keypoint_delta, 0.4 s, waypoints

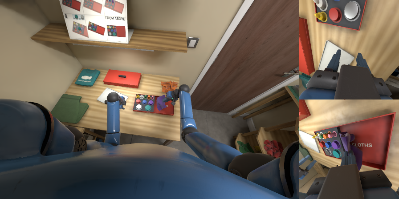R 132 771 438, -51 85 7, 85 52 -12, 3. L -226 765 392, 3 97 26, -13 26 -96, 51. Base. Camera 866, 0 86 51, 100 0 0

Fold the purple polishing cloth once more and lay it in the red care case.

R537536494485488503476486504 L500500500500500500500500500
